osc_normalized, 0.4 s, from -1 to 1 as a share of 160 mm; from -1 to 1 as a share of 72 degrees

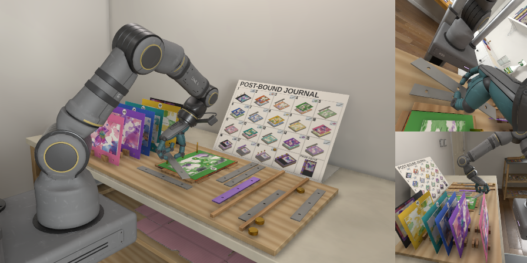R 370 -14 907, -5 -5 -100, -90 44 2, 7, tips 14 24 91, 17 56 91, 4 33 56. Base. Camera -280 -631 1254, 75 60 -28, 64 -77 5

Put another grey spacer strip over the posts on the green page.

[0.287, 0.062, 0.040, -0.038, 0.026, -0.278, 1.00, 0.000, 0.000, 0.000, 0.000, 0.000, 0.000, 0.000, 0.000, 0.000, 0.000, 0.000, 0.000]
